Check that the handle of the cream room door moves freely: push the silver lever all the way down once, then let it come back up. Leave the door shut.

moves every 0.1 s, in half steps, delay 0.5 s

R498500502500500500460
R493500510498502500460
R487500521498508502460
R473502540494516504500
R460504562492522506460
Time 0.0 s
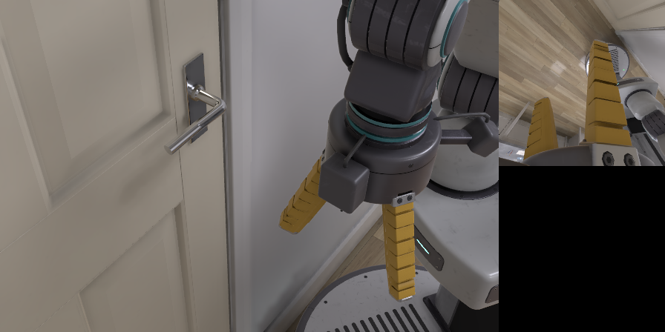C544 R530623350500600500466500594101e565567406

R451504575492528507460
R447504583492532507460
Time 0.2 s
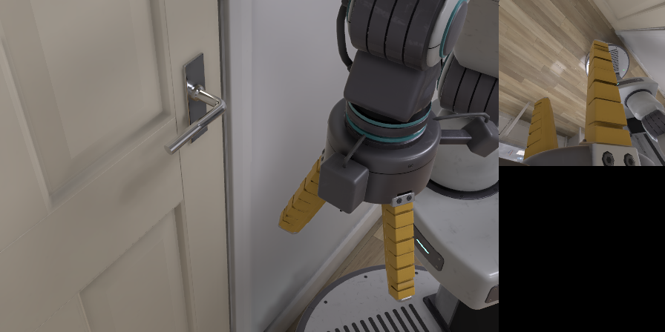C544 R529623350500600500467500594101e565567406

R445506587489534509460
R442506589489534509460
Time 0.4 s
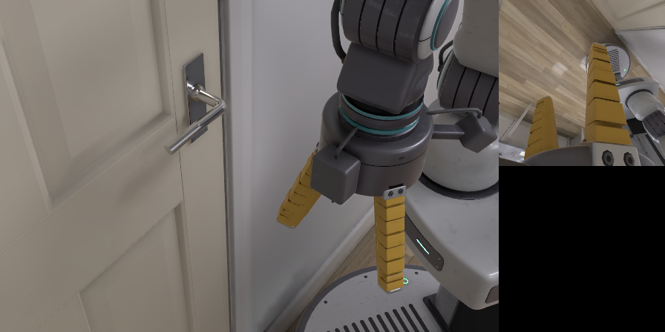C544 R527623354498600498472501596089e566566410

R440508589491534509460
R438510590491534509460
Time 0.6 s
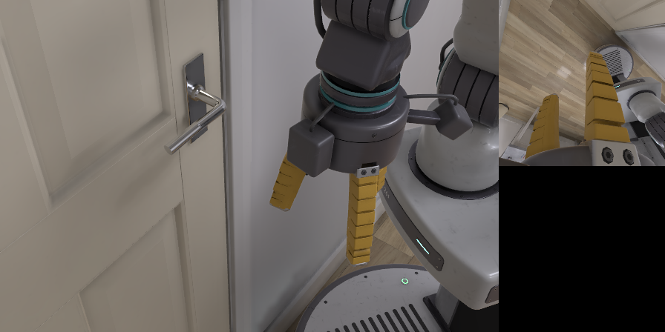C544 R522624362496600495482504598073e567564416

R438512592493532512461
R438514592493532512500
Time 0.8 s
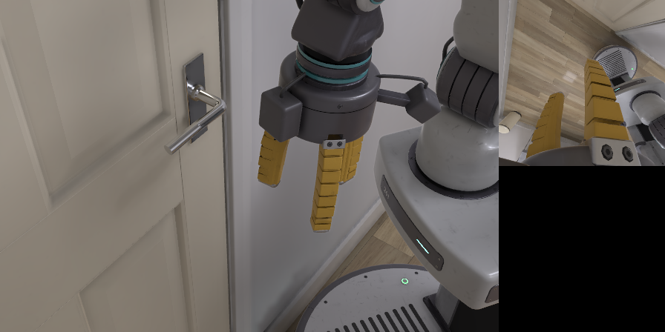C544 R514624373490599491498509600052e569562422

R438518590493534512500
R438522590493534512500
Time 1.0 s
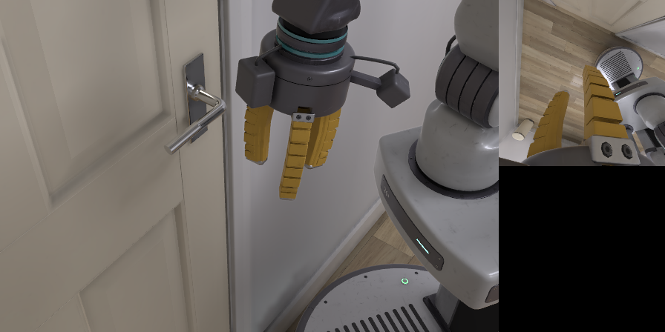C544 R508625382486598490510512599035e570561426

R440526589495532514500
R443530583495530512500
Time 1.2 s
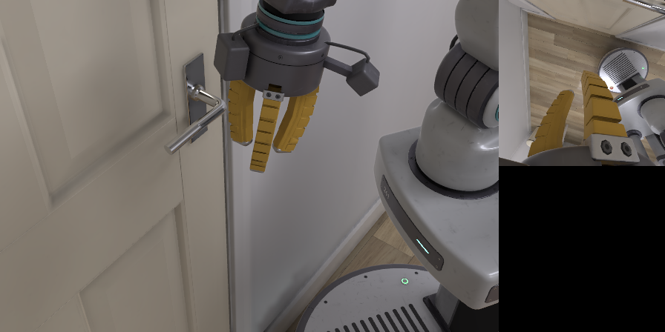C544 R504626389482598489519514597022e571560429

R450534571495528512500
R458538558495524510500
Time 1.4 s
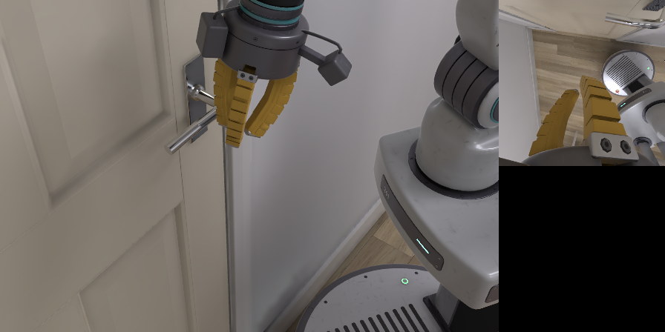C544 R497628397476597489530518594005e572560431

R471534540496518508500
R482526525498512504500
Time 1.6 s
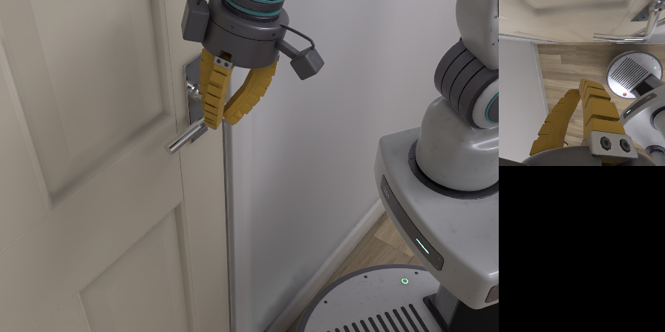C544 R491631406471595490540522589001e571560432

R489516513
R496506506500502502500
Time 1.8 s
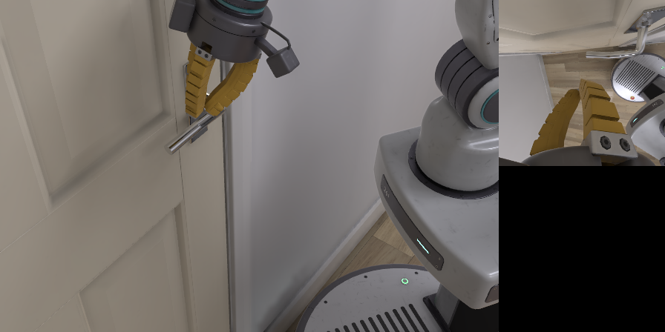C544 R485636414465593492550526582001e569561433

hold
hold
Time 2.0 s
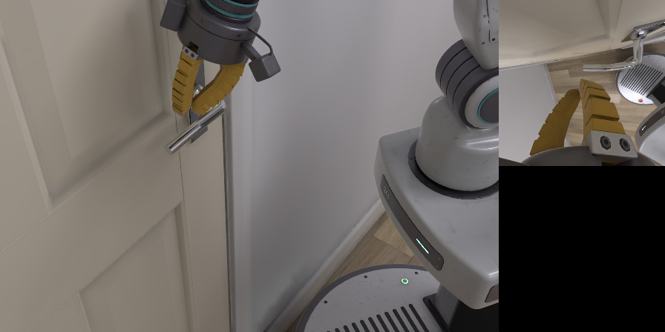C544 R483638417463593493554528579001e567561434

R498500502
hold
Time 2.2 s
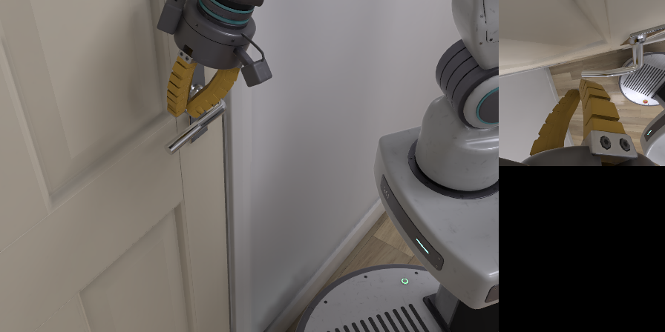C544 R482640418462592493556528578001e566561434

hold
R496500502
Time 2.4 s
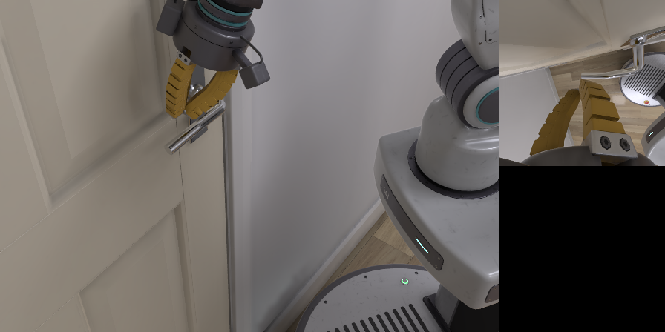C544 R482640419461592493556529578001e566561434

hold
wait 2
R498512502
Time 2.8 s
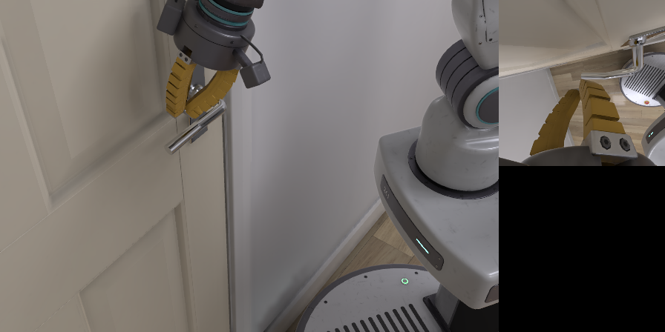C544 R482640419461592493556529578001e566561434

R496524504
R494534504
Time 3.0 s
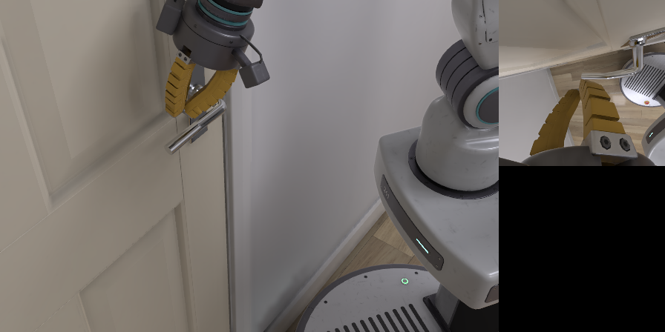C544 R481640419461592493556529578001e566561434

R496542504
R496544504
R498542504
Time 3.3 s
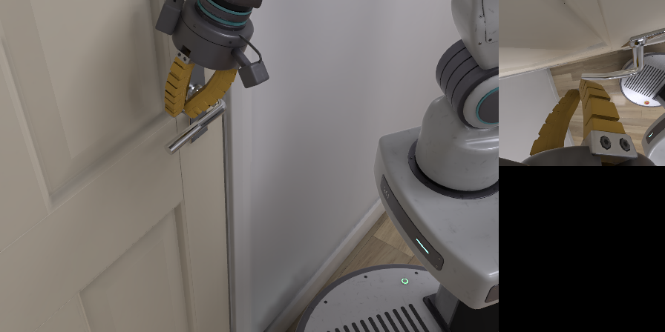C544 R481641419461592493556529578001e566561434

R498538502
R500536502
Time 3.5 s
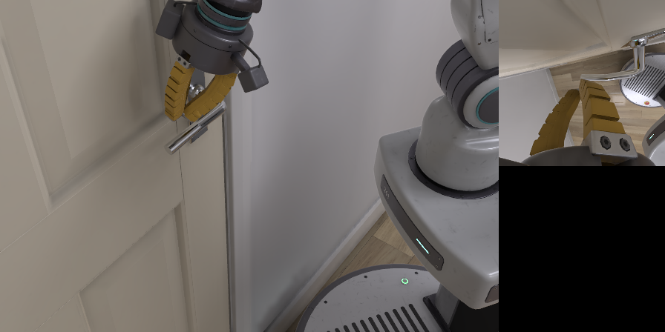C544 R481644419461592493556529578001e564562434

R500536502
R502538504
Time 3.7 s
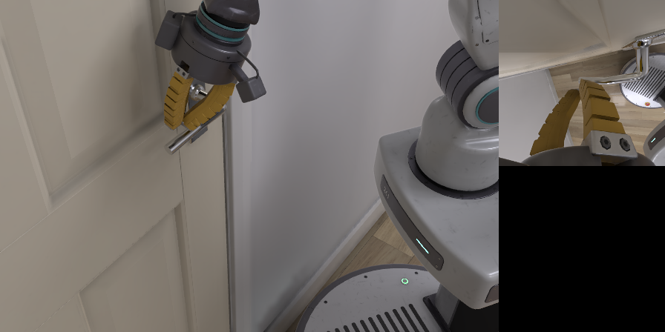C544 R480648419461592494556529578001e561562433

R504540508
R505540510
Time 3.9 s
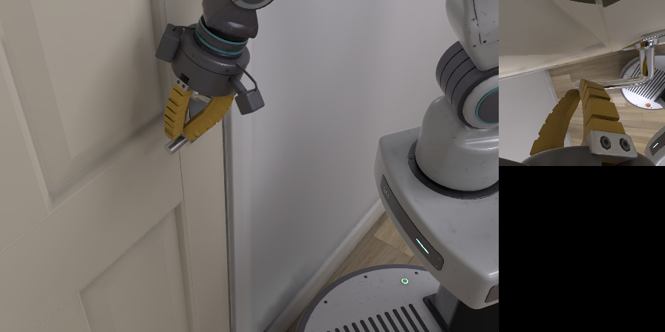C544 R480654420461592494556529578001e559563433

R507536512502500498500
R509534513
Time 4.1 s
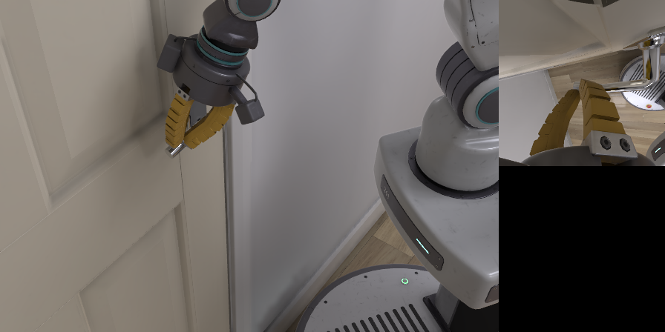C544 R480657420461592494556529578001e558564433

R511530515
R511526513
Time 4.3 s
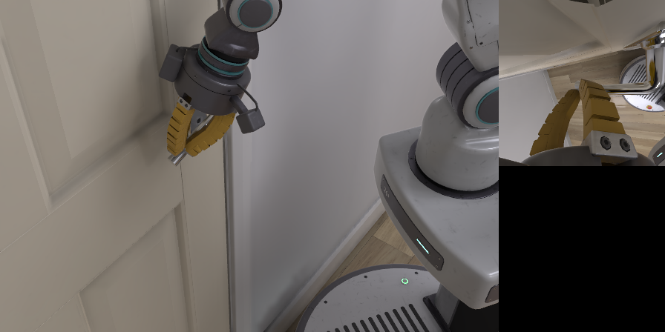C544 R481660420461592494556529578001e556564432

R511524513
R513528515
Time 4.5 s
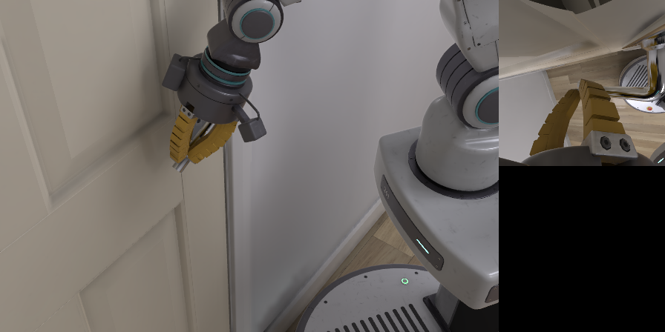C544 R481665421461592494556528578001e554565432

hold
R513528513500502494500
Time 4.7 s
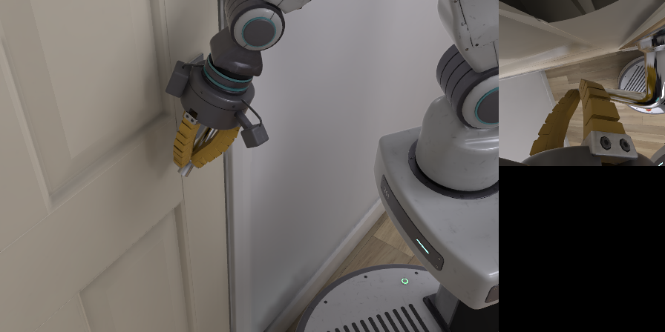C544 R482668422461592495556528578001e553565433

R513528515
hold
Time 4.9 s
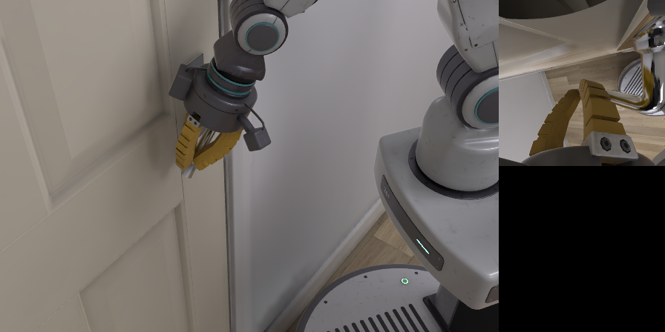C544 R482668423460591495555529578001e553565433

R513526515
R509518509
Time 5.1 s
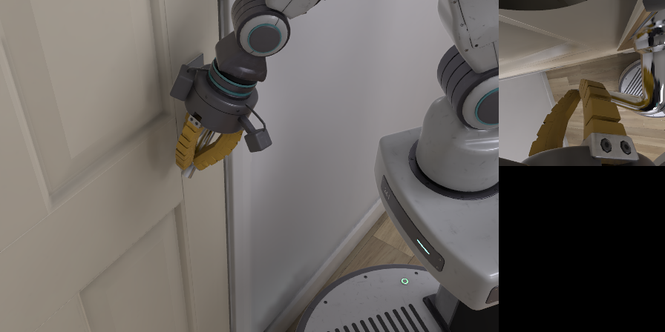C544 R482668423459591495555529578001e553565433

R506508504
R500494498498500496500
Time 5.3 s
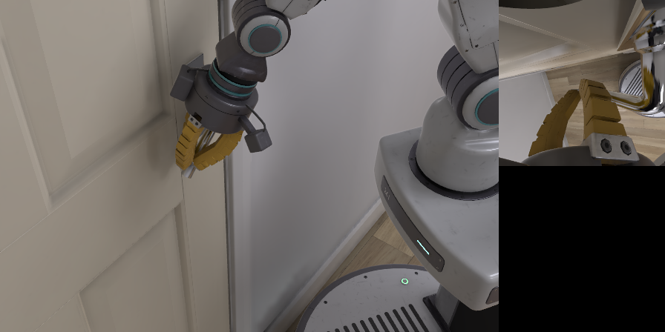C544 R482668423459591495555529578001e553565433

R494480492
R491464489
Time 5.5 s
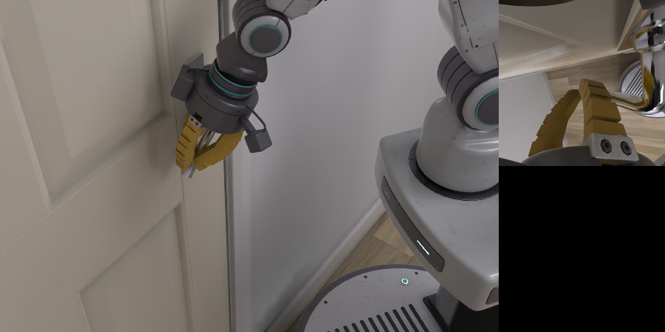C544 R482668423459591495555529578001e553565433

R491458489
R493456492
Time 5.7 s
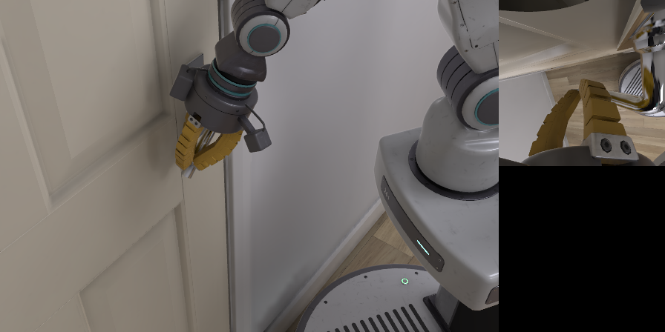C544 R482668423460592495556529578001e553565433

R494458498500500498500
R496460500
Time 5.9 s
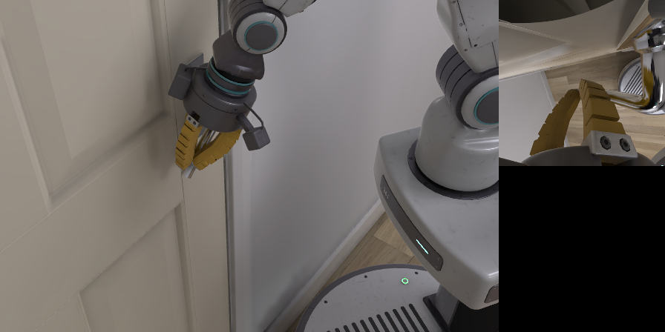C544 R482666422461592494556529578001e554565433

R498464502500500500540
R502464500500500502540
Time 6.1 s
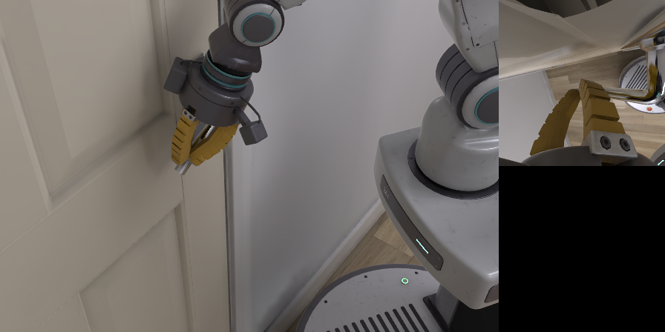C544 R481662420461592494556529578001e556564433

R504464496500500502540
R511460489498500500540
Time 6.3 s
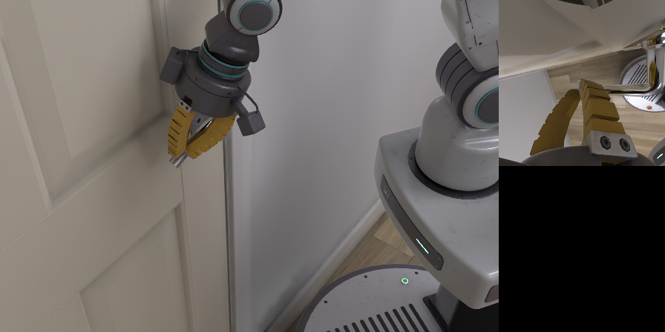C544 R480657420462592494556529578001e558564433

R519458483498500500540
R527458478498500500540
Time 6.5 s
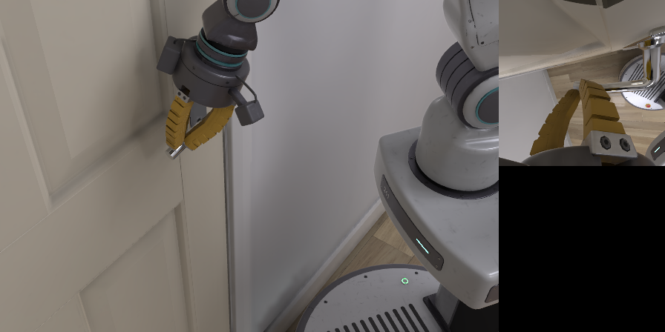C544 R480653420462592494556528578001e559563433

R534462472496498498540
R536466470496498498540
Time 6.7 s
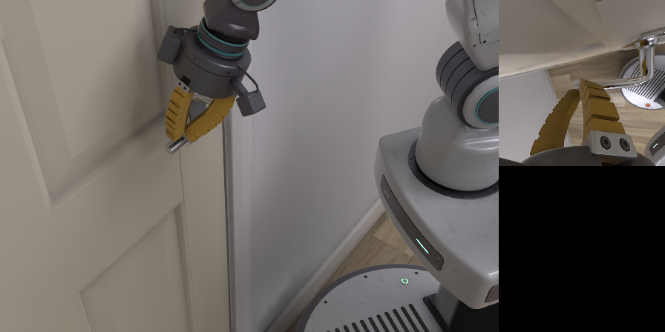C544 R481649419461592493556529578004e562562433

R536472470496500500540
R534476472496500498540
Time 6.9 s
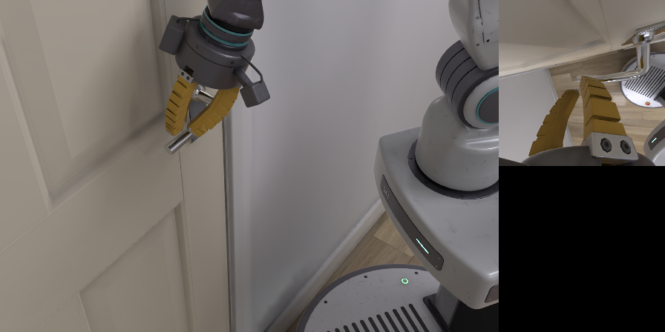C544 R483645417461592493556530578020e566561433

R528482474496498498540
R519488479498500498538
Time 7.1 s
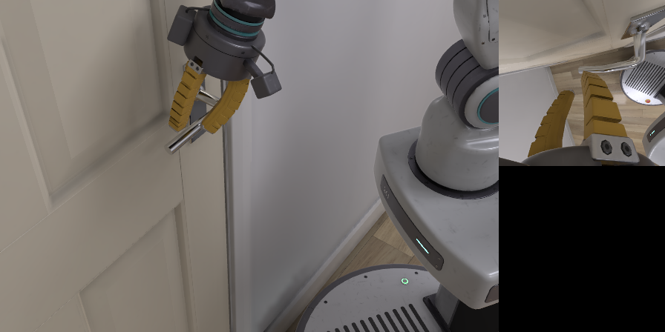C544 R487641415462592491555530578037e570560434

R513492487498500500500
R506496492
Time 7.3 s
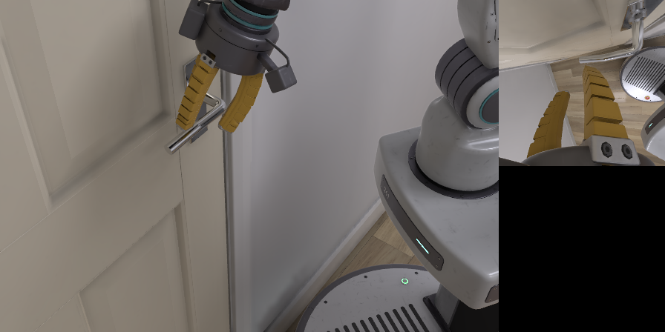C544 R492637411462592490555532577059e574560434

hold
hold
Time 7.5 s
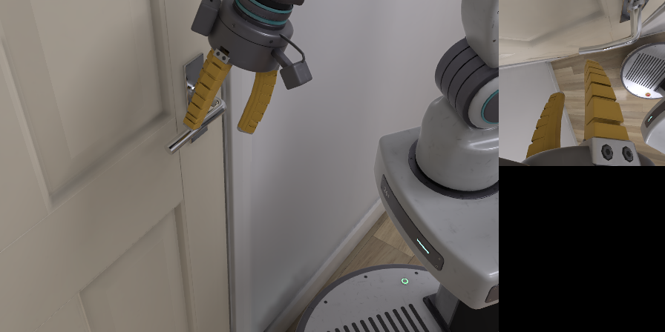C544 R495635409463592488555532577076e577559435

hold
hold
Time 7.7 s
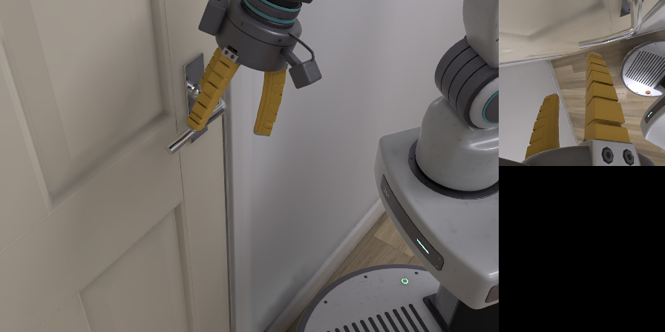C544 R496634408463592488555533577088e579559435

hold
hold
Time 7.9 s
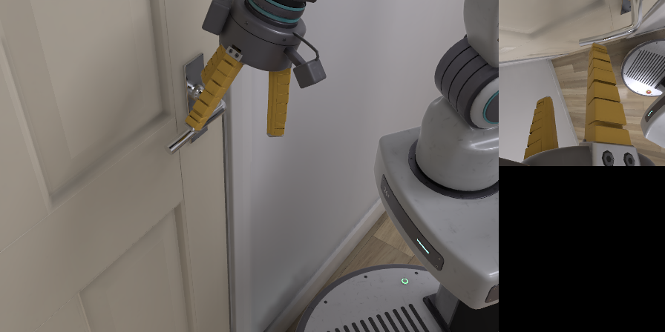C544 R496634407463592488555533577101e579559435

hold
hold
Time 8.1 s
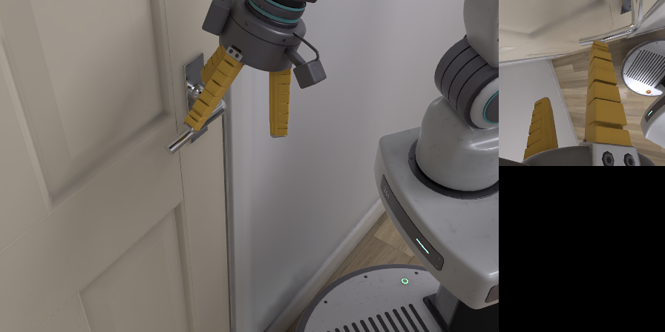C544 R496634407463592488555533577101e579559435

hold
hold
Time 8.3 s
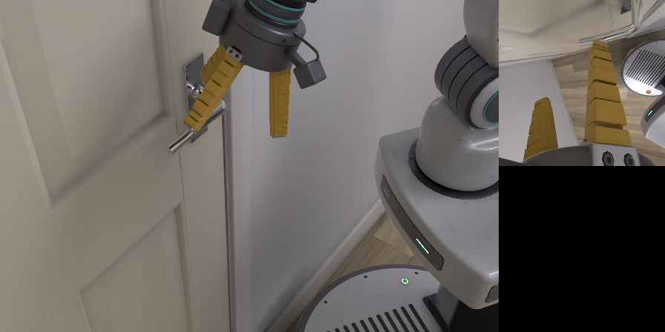C544 R496634407463592488555533577101e579559435

hold
hold
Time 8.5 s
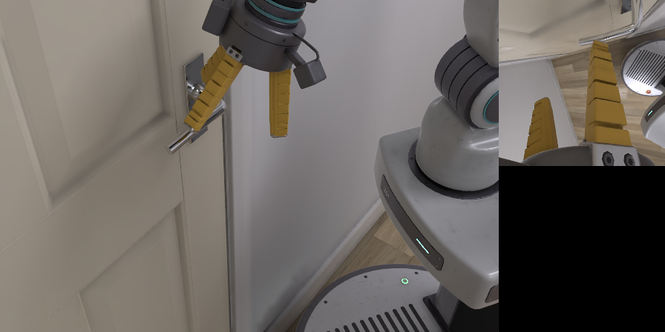C544 R496634407463592488555533577101e579559435

hold
hold
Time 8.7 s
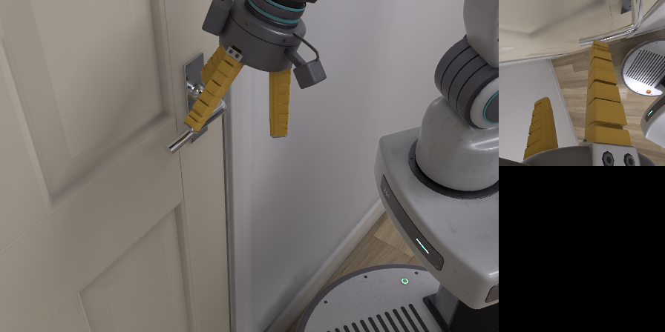C544 R496634407463592488555533577101e579559435

done
